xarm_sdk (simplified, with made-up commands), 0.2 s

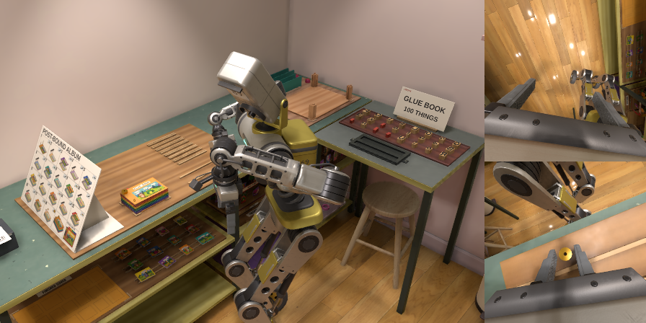R 104 -343 25, -17 47 -87, 94 35 0, 34. L 272 378 329, 0 0 -100, 0 -100 0, 110. Base. Camera 483 1423 1185, -20 -82 -54, -97 25 -1
right.set_servo_cartesian([103.9, -342.6, 25.1, -179.9, -29.8, 110.2])
right.set_gripper_position(262)
left.set_servo_cartesian([271.6, 378.4, 329.0, -180.0, 0.0, 0.1])
left.set_gripper_position(850)
base.move(0.0, 0.0, 0.0)

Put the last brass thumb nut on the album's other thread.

right.set_servo_cartesian([103.7, -342.5, 25.2, -179.9, -29.8, 110.2])
right.set_gripper_position(139)
left.set_servo_cartesian([271.6, 378.5, 329.1, -180.0, -0.1, 0.1])
